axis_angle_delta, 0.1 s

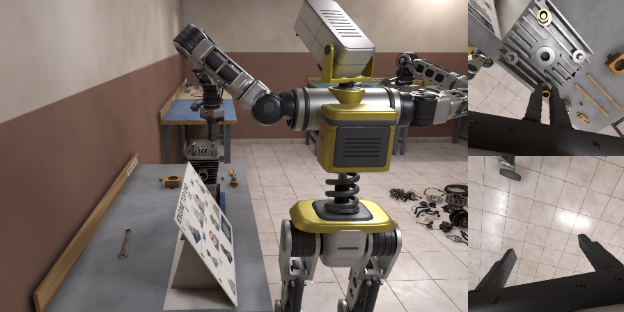R 400 -339 1141, 1 0 -100, 87 50 1, 100. L 371 398 1058, 0 0 -100, 85 53 0, 12. Base. Camera -977 339 1431, 95 -2 -32, -2 -100 0

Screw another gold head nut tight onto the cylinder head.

right position: 0.0 0.0 0.0
left position: 0.0 0.0 -0.5; rotation: 0.51 -0.31 0.80 0.1; gripper: 0.0
base: 0.0 0.0 0.0
